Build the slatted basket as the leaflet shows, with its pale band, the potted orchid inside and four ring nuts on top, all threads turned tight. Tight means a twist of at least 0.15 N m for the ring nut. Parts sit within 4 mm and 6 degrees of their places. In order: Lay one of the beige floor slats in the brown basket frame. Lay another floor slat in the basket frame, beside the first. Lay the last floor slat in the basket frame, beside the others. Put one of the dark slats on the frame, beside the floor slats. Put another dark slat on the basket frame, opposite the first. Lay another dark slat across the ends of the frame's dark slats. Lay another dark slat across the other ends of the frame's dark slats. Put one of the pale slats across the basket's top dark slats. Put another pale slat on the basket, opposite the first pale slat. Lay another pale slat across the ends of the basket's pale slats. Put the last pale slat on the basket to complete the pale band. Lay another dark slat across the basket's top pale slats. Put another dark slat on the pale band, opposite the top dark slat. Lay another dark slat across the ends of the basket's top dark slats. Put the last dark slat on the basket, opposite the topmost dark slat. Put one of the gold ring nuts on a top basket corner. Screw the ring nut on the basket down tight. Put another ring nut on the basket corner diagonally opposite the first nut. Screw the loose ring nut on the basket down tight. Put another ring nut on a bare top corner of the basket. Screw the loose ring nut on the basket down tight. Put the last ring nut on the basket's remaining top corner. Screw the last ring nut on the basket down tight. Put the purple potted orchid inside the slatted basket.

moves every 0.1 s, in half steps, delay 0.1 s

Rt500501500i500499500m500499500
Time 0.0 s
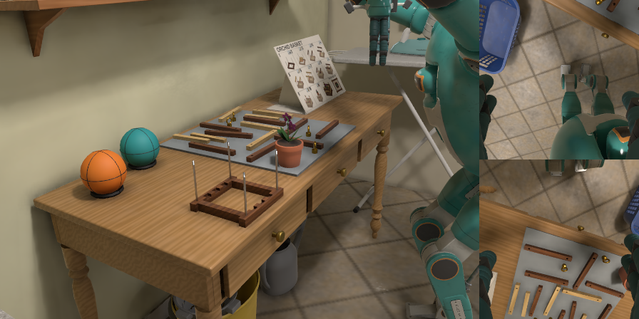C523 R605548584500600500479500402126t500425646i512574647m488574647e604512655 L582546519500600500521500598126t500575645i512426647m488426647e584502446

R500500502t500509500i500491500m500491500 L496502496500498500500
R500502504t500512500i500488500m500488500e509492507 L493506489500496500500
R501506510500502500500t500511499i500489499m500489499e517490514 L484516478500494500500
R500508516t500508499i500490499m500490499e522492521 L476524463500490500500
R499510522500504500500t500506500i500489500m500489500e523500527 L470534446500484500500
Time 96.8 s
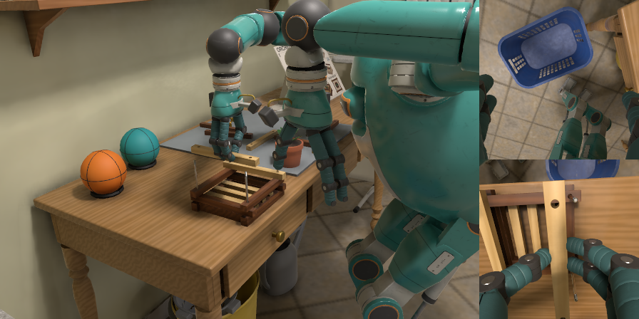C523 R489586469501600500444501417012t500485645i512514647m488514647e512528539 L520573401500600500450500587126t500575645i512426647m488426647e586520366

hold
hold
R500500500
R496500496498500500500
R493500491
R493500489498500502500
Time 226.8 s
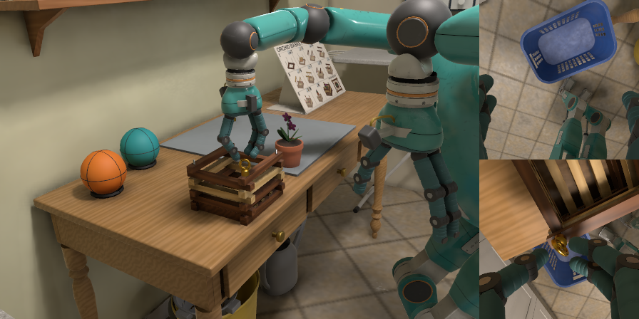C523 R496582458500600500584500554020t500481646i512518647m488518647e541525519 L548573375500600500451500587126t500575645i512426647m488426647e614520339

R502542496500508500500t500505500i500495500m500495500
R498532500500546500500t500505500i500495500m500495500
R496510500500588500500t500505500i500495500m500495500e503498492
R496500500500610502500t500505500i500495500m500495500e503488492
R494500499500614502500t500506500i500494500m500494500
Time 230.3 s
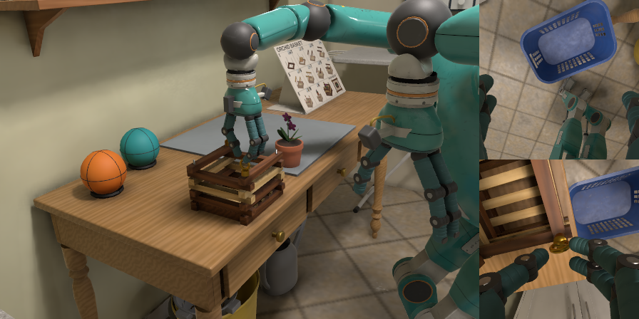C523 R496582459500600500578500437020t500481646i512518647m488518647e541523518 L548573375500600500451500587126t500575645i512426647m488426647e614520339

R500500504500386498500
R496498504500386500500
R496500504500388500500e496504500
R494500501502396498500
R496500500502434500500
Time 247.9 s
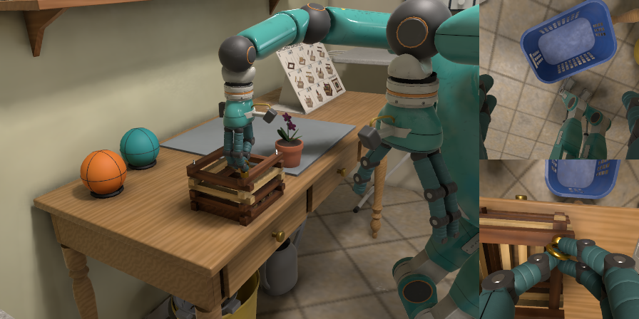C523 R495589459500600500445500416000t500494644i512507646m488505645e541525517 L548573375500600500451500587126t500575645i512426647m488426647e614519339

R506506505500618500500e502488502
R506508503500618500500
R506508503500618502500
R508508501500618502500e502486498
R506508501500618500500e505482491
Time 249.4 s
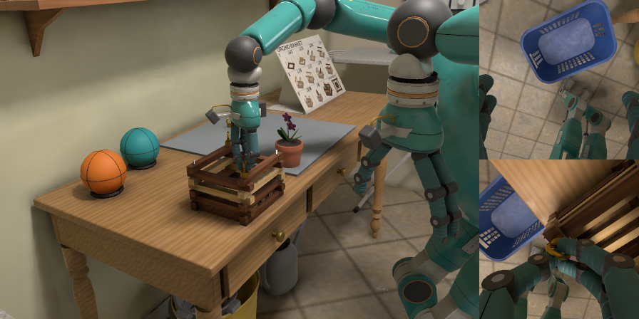C523 R498589458499600500462500593000t500495644i512507646m488505645e543516516 L548573375500600500451500587126t500575645i512426647m488426647e614519339

R500500502500476498500t500492501i500507500m500508501
R500496502500476498500t500487502i500511501m500512502
R500488502500480500500t500488502i500512502
R500484500500486500500t500495501i500505501m500503501
R500480498
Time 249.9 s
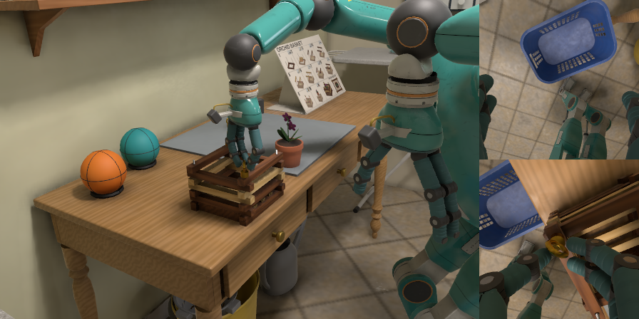C523 R498587459500600500445500583017t500482646i512517647m488516647e543517517 L548573375500600500451500587126t500575645i512426647m488426647e614519339

R500478500t500501500i500499500m500499500
R501466510500496500500
R501458524500488500500i500499500
R504464553500476500500t500501500e502464551
R505476581500464500500
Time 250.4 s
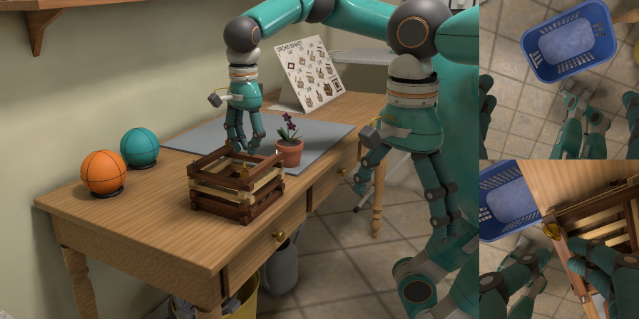C523 R498579462500600500438500579016t500483646i512516647m488516647e543513520 L548573375500600500451500587126t500575645i512426647m488426647e614519339

R508486606500452498500
R508492620500444498500
R508494626502442498500e515492614
R510494626502442498500e522494607
R510494624500442498500e530498606
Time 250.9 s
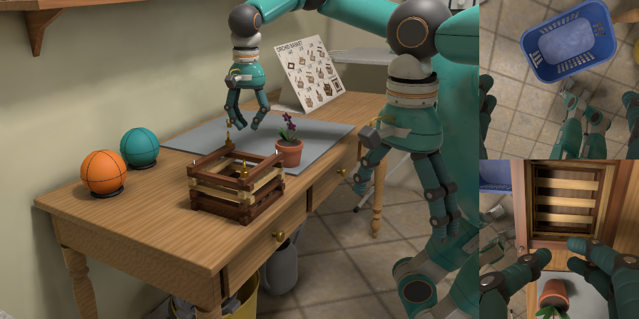C523 R500576493499600500409499541015t500484646i512516647m488516647e545507548 L548573375500600500451500587126t500575645i512426647m488426647e614519339

R510494624500442498500e535504601
R510496626500442496500e539510595
R508494624500442498500e542512587
R509494616502446498500e544510575
R508496604502452498500e543508563
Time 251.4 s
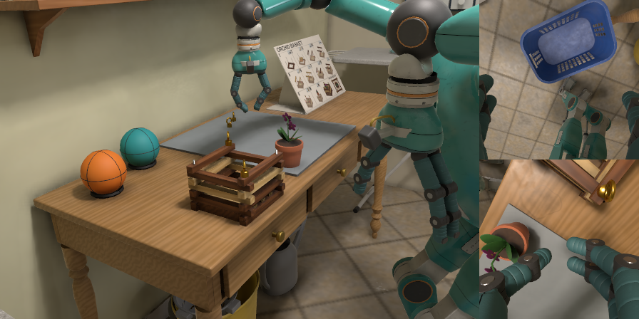C523 R503574526500600499401500489015t500484646i512516647m488516647e556508575 L548573375500600500451500587126t500575645i512426647m488426647e614519339

R506498583500460498500e537506549
R505496565500468498500
R503498545502478500500
R501500526502488500500
R501500512500494500500
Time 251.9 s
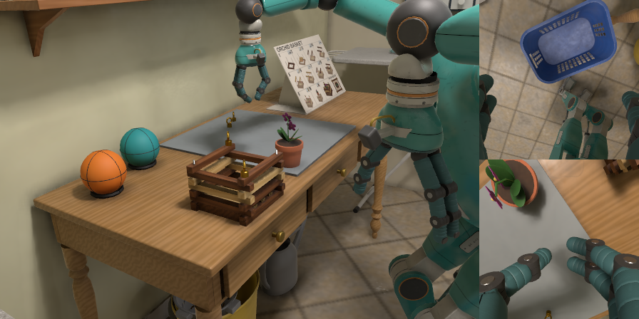C523 R504573545500600500408500460015t500484646i512516647m488516647e565510587 L548573375500600500451500587126t500575645i512426647m488426647e614519339

hold
R500500500
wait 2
B505495506
B513487516
B521480526
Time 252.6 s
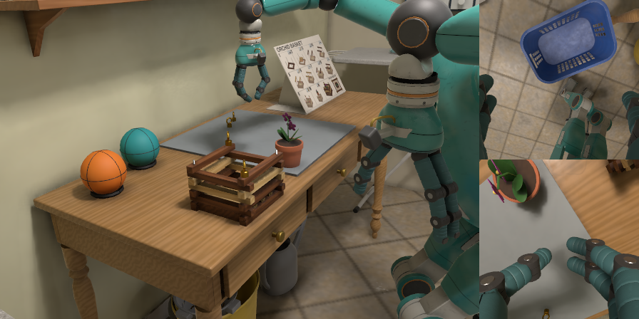C523 R504573545500600500409500458015t500484646i512516647m488516647e564510588 L548573375500600500450500587126t500575645i512426647m488426647e614519340

B526475532
B528473535
B526474533
B520480526
B512488515
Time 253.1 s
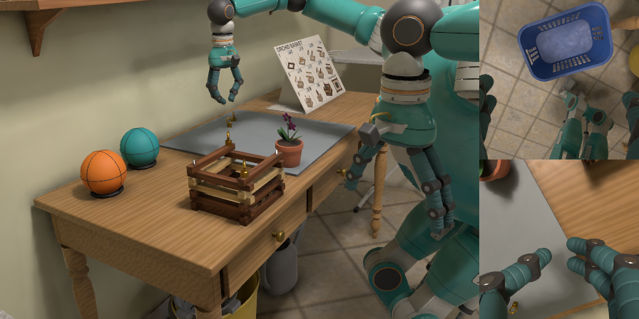C523 R483573544500600500415500448015t500484646i512516647m488516647e539510593 L547573380500600500441500580126t500575645i512426647m488426647e617519352

hold
hold
hold
hold
hold
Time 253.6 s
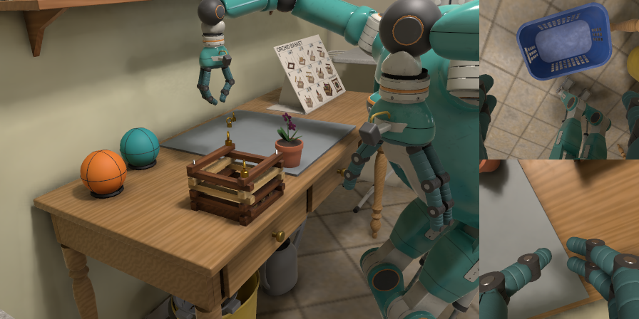C523 R479573542500600500416500445015t500484646i512516647m488516647e533510593 L548573380500600500438500579126t500575645i512426647m488426647e618519355

hold
hold
R501502508500496500500
R502506518500490500500
R502514536500480500500
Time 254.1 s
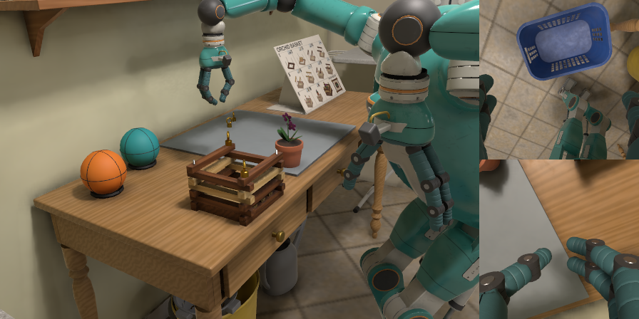C523 R479573543500600500417500445015t500484646i512516647m488516647e534511594 L547573380500600500438500579126t500575645i512426647m488426647e618519355

R502518553500470500500
R504526573500460498500
R506532589500450498500
R506536603500444500500e539518547
R506538609500440500500e543516545
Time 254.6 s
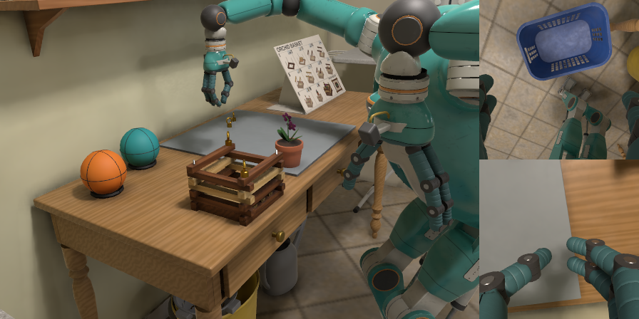C523 R480578557500600500434500425015t500484646i512516647m488516647e540515603 L547573380500600500438500579126t500575645i512426647m488426647e618519355

R505538611500438498500e540516539
R505540611500438498500
R505540611500438500500
R507540612500436500500
R506538609500436500500
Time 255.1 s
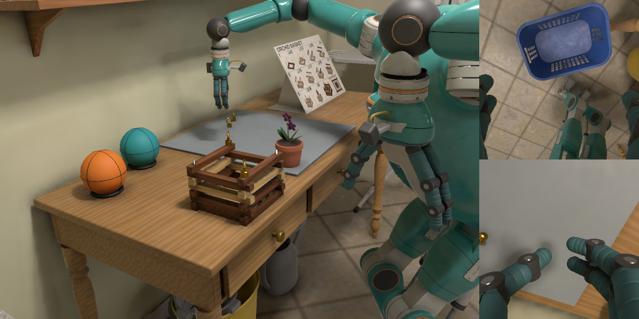C523 R481590590500600499490499401015t500484646i512516647m488516647e551520614 L547573380500600500438500579126t500575645i512426647m488426647e618519355

R506538609500438500500
R506538605502442500500
R505536597502446498500e502514504
R505534579500454498500e496510500
R503530559500464500500
